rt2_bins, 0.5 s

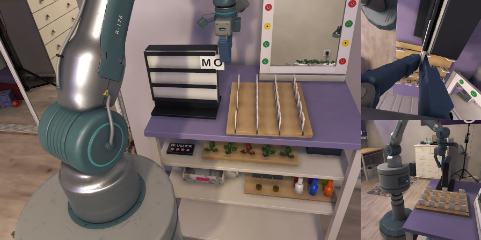R 600 30 213, 0 1 -100, 93 37 0, 3. Camera -179 -437 638, 60 54 -58, 61 -79 -11

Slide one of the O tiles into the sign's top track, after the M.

0 125 136 128 128 128 128 255
